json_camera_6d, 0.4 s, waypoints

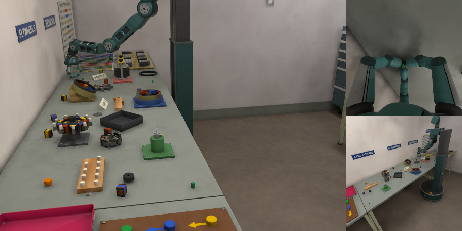R -702 -266 2339, 2 94 34, 77 21 -61, 12, tips 0 -15 137, 11 7 137, -13 8 137. Base. Camera 1321, -2 -94 -34
{"arm": {"position": [-0.702, -0.266, 2.339], "rotation": [0.643, -0.276, 0.714, 0.765, 0.208, -0.609], "gripper": 0.012, "thumb": [0.000, -0.015, 0.137], "index": [0.011, 0.007, 0.137], "middle": [-0.013, 0.008, 0.137]}, "base": [0.000, 0.000, 0.000]}

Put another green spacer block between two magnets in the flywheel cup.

{"arm": {"position": [-0.702, -0.266, 2.339], "rotation": [0.643, -0.276, 0.714, 0.765, 0.208, -0.609], "gripper": 0.000, "thumb": [0.000, -0.011, 0.134], "index": [0.005, 0.003, 0.132], "middle": [-0.006, 0.003, 0.132]}, "base": [0.000, 0.000, 0.000]}
